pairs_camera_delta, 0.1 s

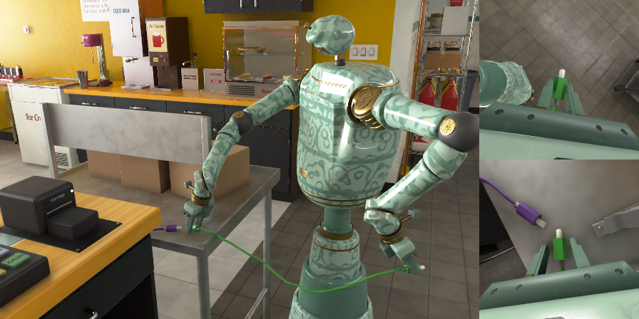R -167 246 1540, -24 84 48, 59 -26 76, 41. L 481 300 1182, 54 77 34, 14 32 -94, 23. Base. Camera 750, -2 -95 -33

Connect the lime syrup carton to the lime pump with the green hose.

R: position x=-1 y=+0 z=+1 grip=-40 | L: position x=+0 y=+0 z=+0 grip=-23 | base forward=+0 left=+0 turn_left=+0.0
